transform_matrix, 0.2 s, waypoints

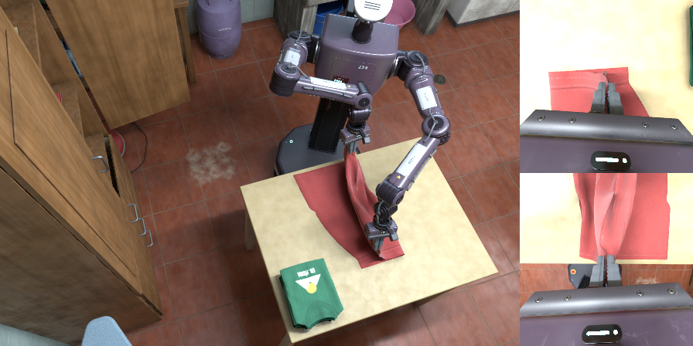R 360 69 988, 17 11 -98, 57 -82 1, 3. L 710 231 886, 37 14 -92, 36 -93 0, 3. Base. Camera 1326 -159 2505, -46 -7 -89, -21 98 3
right matrix: 0.804 0.570 0.168 0.360 0.559 -0.822 0.109 0.069 0.200 0.006 -0.980 0.988; gripper: 0.003
left matrix: 0.856 0.356 0.375 0.710 0.328 -0.935 0.138 0.231 0.400 0.004 -0.917 0.886; gripper: 0.003
base: 0.000 0.000 0.000

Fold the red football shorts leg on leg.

right matrix: 0.816 0.559 0.149 0.365 0.544 -0.829 0.129 0.060 0.195 -0.024 -0.980 0.985; gripper: 0.006
left matrix: 0.854 0.360 0.377 0.710 0.327 -0.933 0.150 0.230 0.406 -0.005 -0.914 0.883; gripper: 0.005
